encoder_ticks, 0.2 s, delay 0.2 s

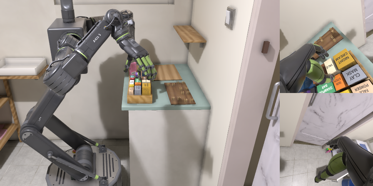R joints 142 96 -102 130 75 -110 62, 318 -444 343, -1 0 -100, 79 -62 0, 96, tips 15 -12 123, 21 106 124, 4 106 125, -13 107 122, -28 104 102. L joints 98 18 -112 117 50 -71 101, 430 -9 123, -2 -1 -100, -98 17 2, 57, tips 15 -10 124, 23 -83 126, 6 -82 125, -10 -40 66, -22 -39 60. Torso joints 411. Base. Camera 187 -1338 708, 13 88 -45, 99 -15 0
3659,3142,890,3531,2901,793,2749,96,15,-12,123,21,106,124,4,106,125,-13,107,122,-28,104,102,3163,2258,774,3374,2613,1242,3197,57,15,-10,124,23,-83,126,6,-82,125,-10,-40,66,-22,-39,60,411,0,0,2048

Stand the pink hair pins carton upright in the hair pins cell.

3663,3135,895,3525,2908,786,2749,96,15,-12,123,21,106,124,4,106,125,-13,107,122,-28,104,102,3204,2369,753,3464,2613,1219,3224,61,15,-8,124,23,-85,126,6,-85,125,-10,-40,67,-21,-39,60,406,0,0,2048
